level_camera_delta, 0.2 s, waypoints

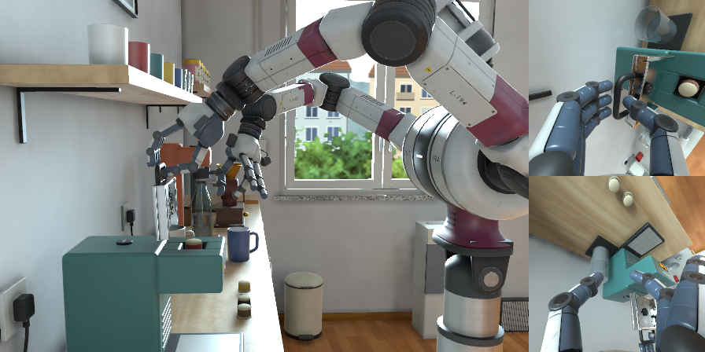R -88 181 1169, -31 89 -33, 72 0 -69, 37, tips 0 -28 145, 23 99 132, 0 27 147, -23 103 129. L -201 91 932, -71 70 -3, 70 71 3, 15, tips 0 18 145, 23 -15 147, 0 -15 147, -23 -14 147. Camera 497, 0 12 99, 100 0 0

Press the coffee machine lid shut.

R500500500500500500499t500500500i500505496m500500500r500499501 L500501500500500500492t500497500i500505500m500505500r500506500
